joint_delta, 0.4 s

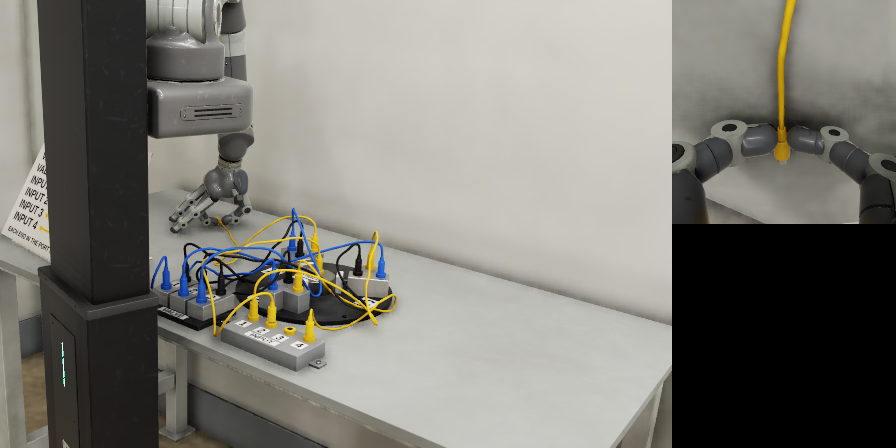R joints -50 75 -2 85 -103 -14 -4, 437 500 4, 4 31 -95, -97 23 4, 6, tips 0 -17 157, 30 124 157, 0 12 160, -30 113 166. Torso joints 978. Base. Camera -589 -1224 636, 61 74 -30, 78 -62 6

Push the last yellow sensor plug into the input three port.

R497481500521506512497494t500515491i500493506m500475483r500487508 B500500500
